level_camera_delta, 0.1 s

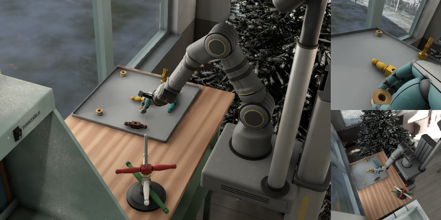R -65 1109 1479, -49 87 5, 10 0 100, 20, tips 13 25 104, 18 57 105, 3 58 105. Base. Camera 1149, 1 60 80, 100 -2 0

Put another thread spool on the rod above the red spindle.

R502451466500496500485t502517495i499486496m501494499 B500500500
